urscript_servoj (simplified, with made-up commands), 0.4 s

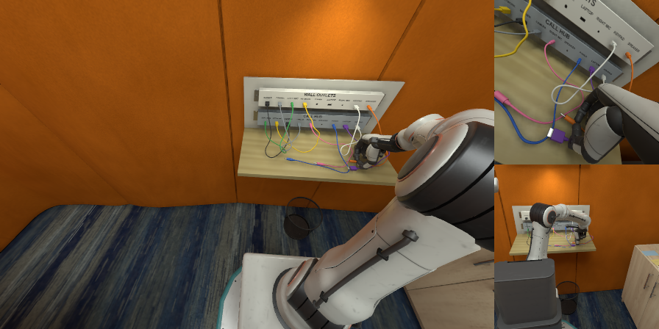R joints 41 9 107 21 48 -69, 545 -296 877, -4 4 -100, 100 -8 -4, 0, tips 25 56 153, 27 78 155, 9 62 98, -14 58 87, -30 57 79. Torso joints 353. Base. Camera 19 161 1419, 67 4 -74, 7 -100 0
servoj([0.7203, 0.1548, 1.8690, 0.3633, 0.8335, -1.2093])
rq_move(255)
set_thumb([0.025, 0.056, 0.153])
set_index([0.027, 0.078, 0.155])
set_middle([0.009, 0.062, 0.098])
set_ring([-0.014, 0.058, 0.087])
set_little([-0.030, 0.057, 0.079])
set_torso([0.353])
set_base([0.000, 0.000, 0.0000])

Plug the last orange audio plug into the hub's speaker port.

servoj([0.7229, 0.1469, 1.8576, 0.3408, 0.8568, -1.2008])
set_thumb([0.025, 0.057, 0.153])
set_index([0.027, 0.077, 0.155])
set_ring([-0.014, 0.059, 0.086])
set_little([-0.030, 0.057, 0.078])
set_base([0.000, 0.000, 0.0001])
